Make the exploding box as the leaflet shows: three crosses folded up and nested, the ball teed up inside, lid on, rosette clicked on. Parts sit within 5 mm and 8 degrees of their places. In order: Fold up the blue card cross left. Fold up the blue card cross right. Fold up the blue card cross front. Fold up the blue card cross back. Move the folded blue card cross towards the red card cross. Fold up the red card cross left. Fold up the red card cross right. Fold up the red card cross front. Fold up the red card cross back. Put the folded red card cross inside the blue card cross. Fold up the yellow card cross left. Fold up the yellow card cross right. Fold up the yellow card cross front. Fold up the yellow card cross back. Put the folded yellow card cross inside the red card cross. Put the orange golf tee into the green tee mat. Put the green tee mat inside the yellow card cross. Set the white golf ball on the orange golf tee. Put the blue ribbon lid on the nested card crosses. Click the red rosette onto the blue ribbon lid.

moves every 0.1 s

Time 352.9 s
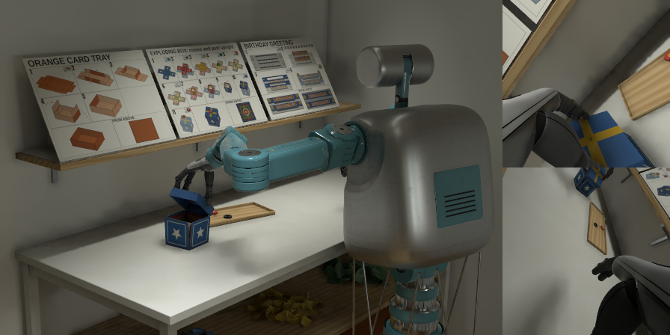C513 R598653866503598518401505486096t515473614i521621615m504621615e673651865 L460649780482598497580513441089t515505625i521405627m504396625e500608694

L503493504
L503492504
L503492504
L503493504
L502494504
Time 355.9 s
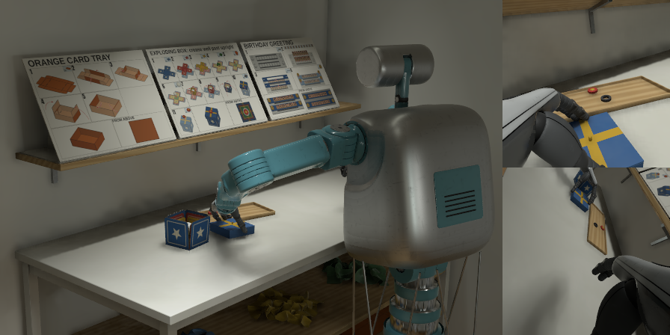C513 R598653866503598518401505486096t515473614i521621615m504621615e673651865 L487675798534583545567512427089t515506625i520407627m504397625e500609694

Lt499492501i501500500m501508501
hold
hold
L500501500
L500503500e497496502
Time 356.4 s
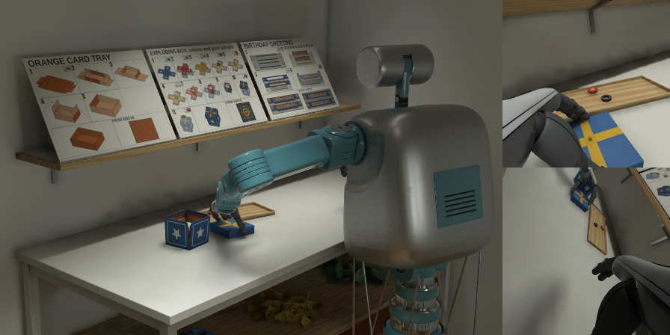C513 R598653866503598518401505486096t515473614i521621615m504621615e673651865 L487675798534583545567512427089t514505625i521407627m504397625e500609694

hold
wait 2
Lt500494501i500501500m500507501
Lt500498500i500501500m500502500
Lt500501500i500499500m500499500
Lt500501500i500498500m500498500
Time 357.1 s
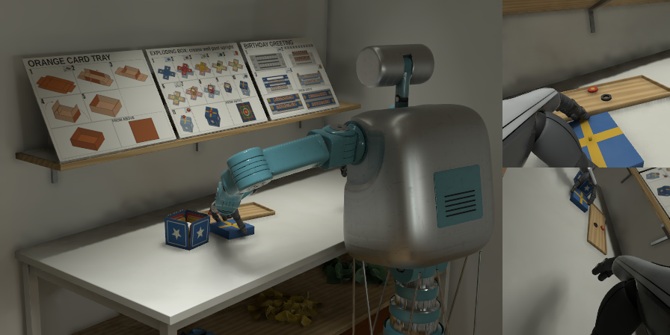C513 R598653866503598518401505486096t515473614i521621615m504621615e673651865 L487676798534583545567512427090t514507624i521407627m504396625e500608695

Lt500501500i500497500m500498500
Lt500502500i500497500m500498500
Lt500506499i500493499m500495498
Lt501511495i500486494m500490494
Lt501513494i500484492m500489493
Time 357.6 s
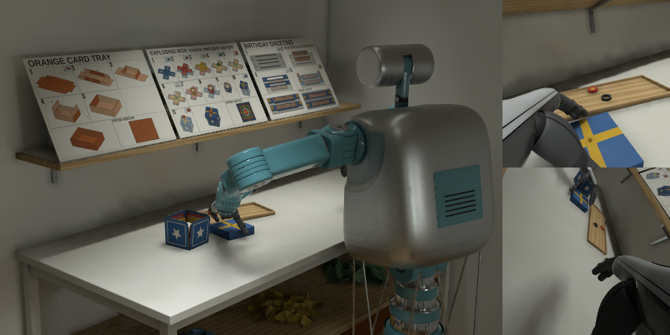C513 R598653866503598518401505486096t515473614i521621615m504621615e673651865 L487676798534583545567512427096t515516621i521396625m504387621e500608695

Li500484492m500494496
Li500492495m500498499
hold
hold
Lt500500499
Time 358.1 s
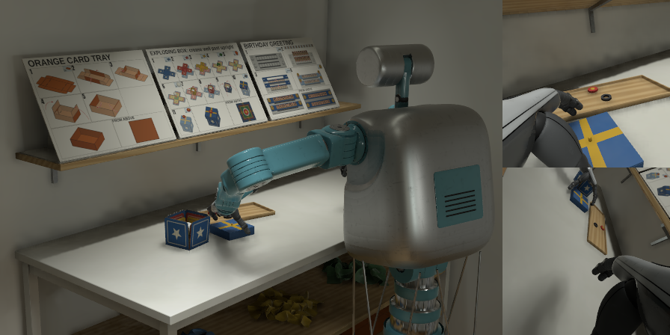C513 R598653866503598518401505486096t515473614i521621615m504621615e673651865 L487676798534583545567512427096t515523618i521384618m504383619e500608695

hold
hold
L500499500
L499492499
L498483497498500501500
L497474496494498503500
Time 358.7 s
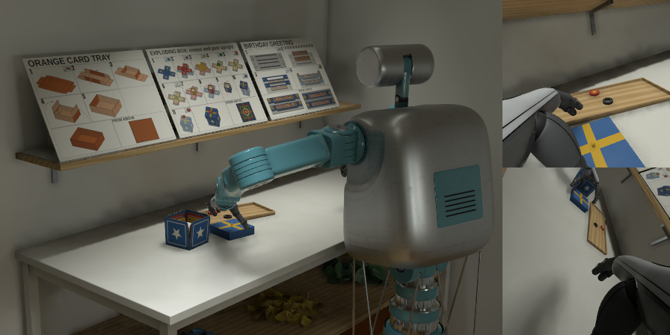C513 R598653866503598518401505486096t515473614i521621615m504621615e673651865 L486671797533584543567511427096t515522618i521384618m504383619e501607693

L496468497490495505500
L496470498487493507500
L496475499485493508500
L494478498485493509500
L489481494486493508500
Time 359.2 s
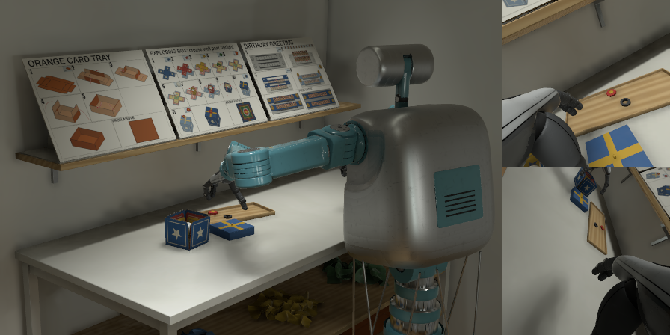C513 R598653866503598518401505486096t515473614i521621615m504621615e673651865 L483657795515596524575504434096t515522618i521384618m504383619e501606693

L479487485487493507500
L469494477488494506500
L463499473490495506500e504502496
L462501472491496505500e505503495
L466501475493497504500e503502496
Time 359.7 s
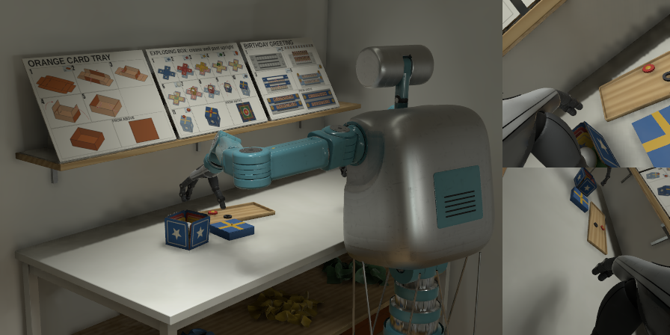C513 R598653866503598518401505486096t515473614i521621615m504621615e673651865 L464655781504600506581501441096t515522618i521384618m504383619e501606693

L471502478494497503500e502500497
L477502482495498503500e501500498
L483501487497499502500e500500499
L490500494498499501500e500500500
L497500498e500500501
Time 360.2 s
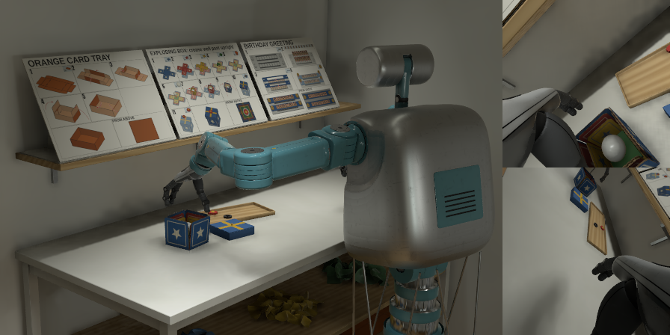C513 R598653866503598518401505486096t515473614i521621615m504621615e673651865 L455655774501600500582499443096t515522618i521384618m504383619e502606692

Le500500500
hold
L500501500
L500508500
L500515500
L500519501
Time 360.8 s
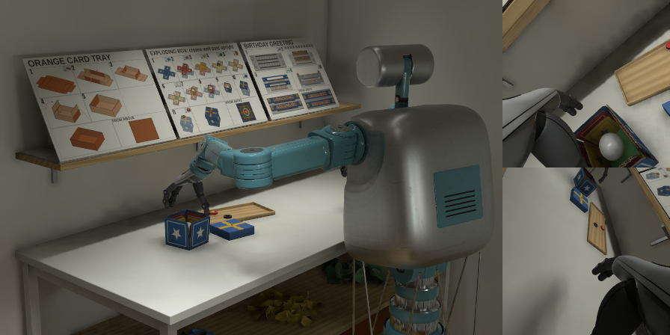C513 R598653866503598518401505486096t515473614i521621615m504621615e673651865 L455658774500600500582499443096t515522618i521384618m504383619e502606692

L500519500501499501500
L501516500
L501512500
L500506501
hold
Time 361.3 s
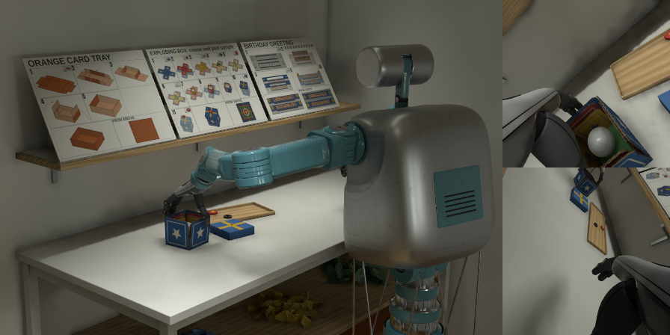C513 R598653866503598518401505486096t515473614i521621615m504621615e673651865 L455666774500600500583501444096t515522618i521384618m504383619e501606693

hold
Lt500498501i500504502m500503502
Lt500492504i500509505m500508505
Lt500489506i500512506m500512506
Li500511505m500512504
L499500500t500493503i500510503m500511502
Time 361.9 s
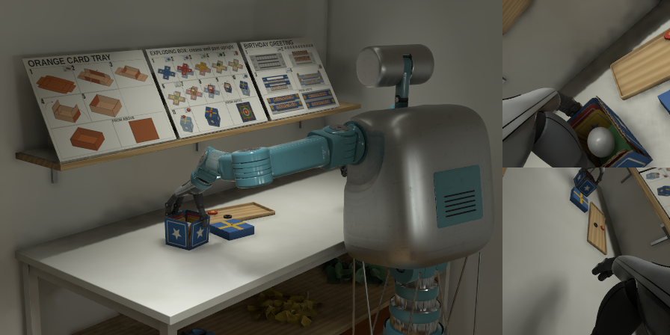C513 R598653866503598518401505486096t515473614i521621615m504621615e673651865 L455666774500600500583501444096t515513623i521396624m504395625e501606693

Li500506501m500504500
L500500500t500497501m500504500
Lt500495501m500502500
Li500502500
Lt500498500i499500500
Lt500499500i500501500m500501500
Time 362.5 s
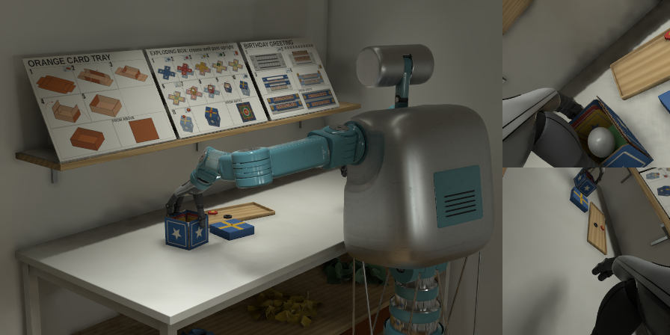C513 R598653866503598518401505486096t515473614i521621615m504621615e673651865 L455666774500600500583501444088t515505625i521403625m504402625e501606693

Lt500495501i500503501m500502500
Lt500490502i500506501m500504500
L499500500t500493501i500506501
L499500501t500497500i500504500
L499500501t500501500i500501500
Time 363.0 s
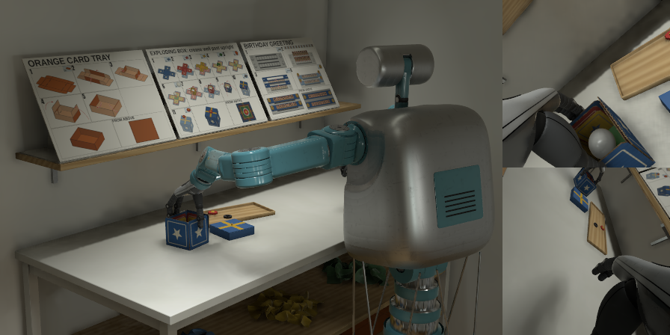C513 R598653866503598518401505486096t515473614i521621615m504621615e673651865 L455666775500600500583501444078t515499626i521407626m504405625e501606693

L498500501t500501500
L498500501t500501500i500499500
Lt500501499
L499500501t500502499
Li500497499m500497500
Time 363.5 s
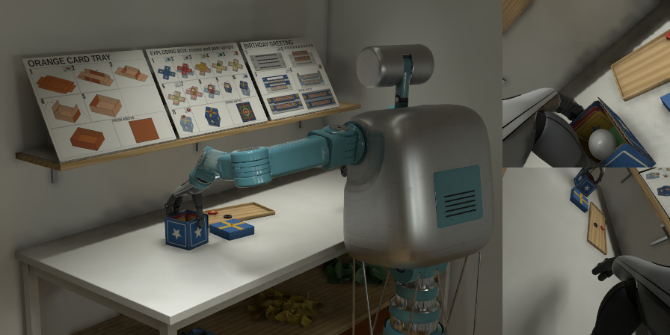C513 R598653866503598518401505486096t515473614i521621615m504621615e673651865 L454666775500600500583501444081t515502625i521406626m504406625e500606694

hold
Li500497500
Lt500502500i500497500m500498500
hold
hold
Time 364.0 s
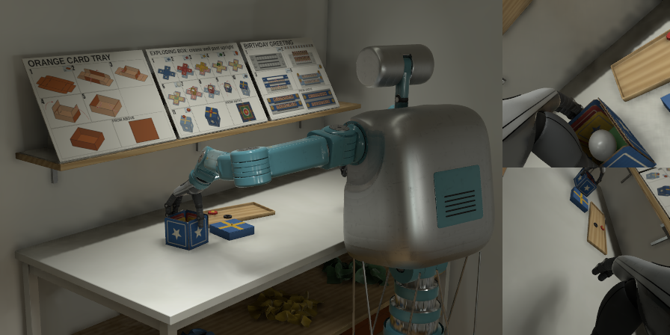C513 R598653866503598518401505486096t515473614i521621615m504621615e673651865 L454666775500600500583501444088t515505625i521402625m504402625e500605694

hold
Lt500503500i500497500m500497500
Lt500508498i500492498m500491499
Lt500513495i500487495m500486496
Lt500514494i500487494m500486495
Lt500510495
Lt500504497m500496498
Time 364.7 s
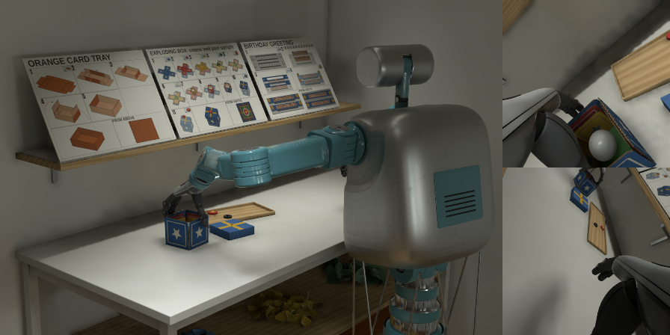C513 R598653866503598518401505486096t515473614i521621615m504621615e673651865 L454666775500600500583501444096t515520619i521386620m504385621e500605694

Li500499499
hold
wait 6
L500499500
L500497500
L500494500
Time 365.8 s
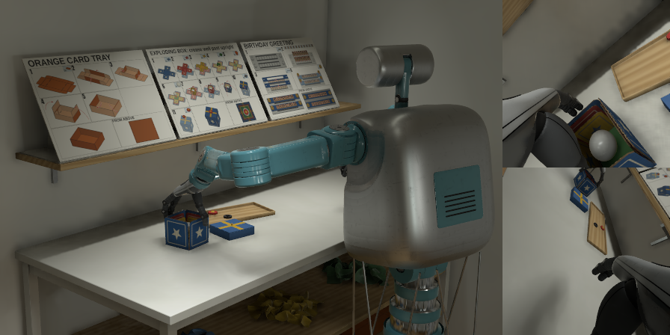C513 R598653866503598518401505486096t515473614i521621615m504621615e673651865 L454665775500600500583501444096t515521618i521385619m504384620e500605694

L500488500
L500483500
L500481500
L500481500e500502499
L500488500e499503500
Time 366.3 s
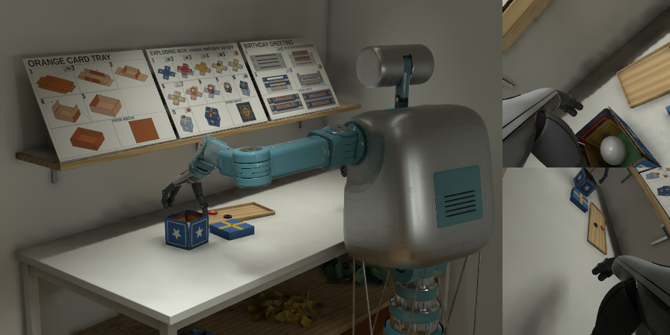C513 R598653866503598518401505486096t515473614i521621615m504621615e673651865 L454657775499600501583501444096t515521618i521385619m504384620e501606693

hold
hold
hold
L510500507500502500500t500499501i500501501m500501501
L520500514500504500500t500491503i500506502m500504501
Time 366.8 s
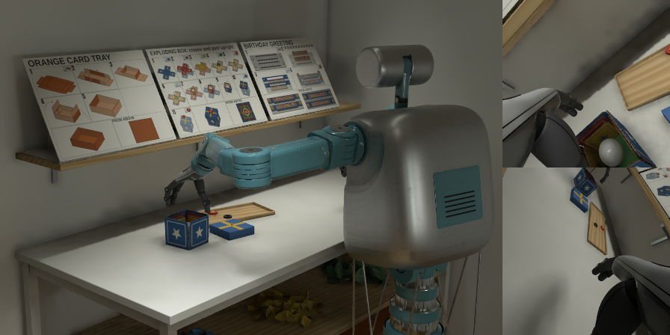C513 R598653866503598518401505486096t515473614i521621615m504621615e673651865 L457656777500600501582501443096t515520618i521386619m504385621e501606693

L530500522500505500500t500498501i500502501m500502501
L537500528500506500500t500491503i500506502m500504501
L542500531499507500500t500485504i500510503m500506501
L544501531499508499500t500504499i500498500m500499500
L542506530500509499500
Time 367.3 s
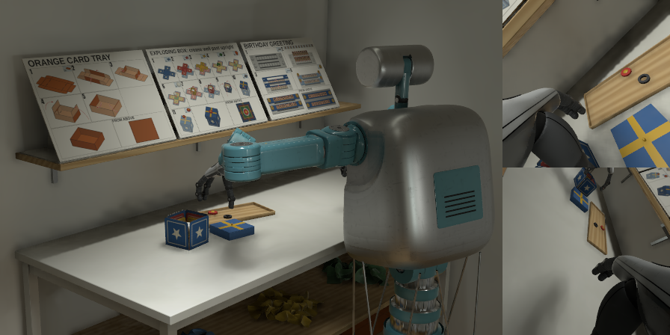C513 R598653866503598518401505486096t515473614i521621615m504621615e673651865 L478656792500600500574500433096t515512622i521391622m504389622e495604701

L537513527500509499500
L524523517500507499500i500498499
L510531508500506500500
L503530502500505500500
L501523500501504500500
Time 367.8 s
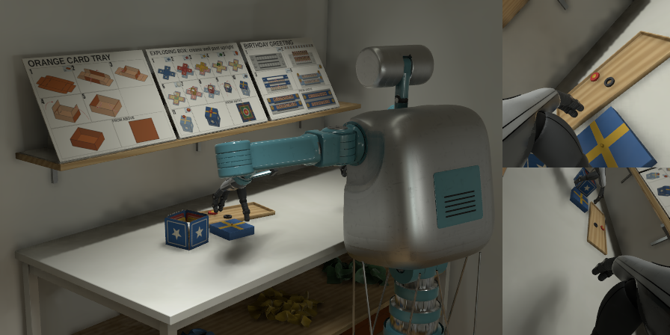C513 R598653866503598518401505486096t515473614i521621615m504621615e673651865 L487669798500600499565499424096t515519619i521387620m504387621e490604709

L500512500
hold
hold
L499509499
L499517499499501499500
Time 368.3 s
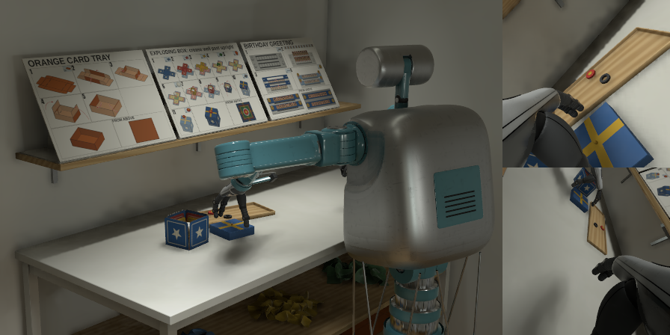C513 R598653866503598518401505486096t515473614i521621615m504621615e673651865 L487674798500600500564500423096t515519619i521387620m504387621e490605709

L499518499
L500514500
L500508500
hold
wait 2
Lt500494503i500506503m500506503
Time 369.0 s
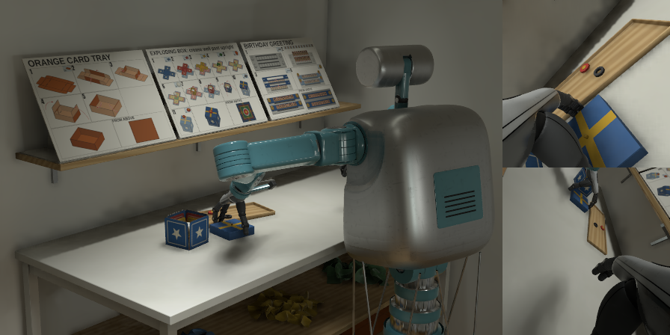C513 R598653866503598518401505486096t515473614i521621615m504621615e673651865 L487679798501600499564499423096t515519619i521387620m504387621e489606711

Lt500489505i500511505m500511504
Lt500489505i500512505m500512504
Lt500491503i500511502m500511501
Lt500503499i500496499m500505500
Lt500499500i500502501m500499500
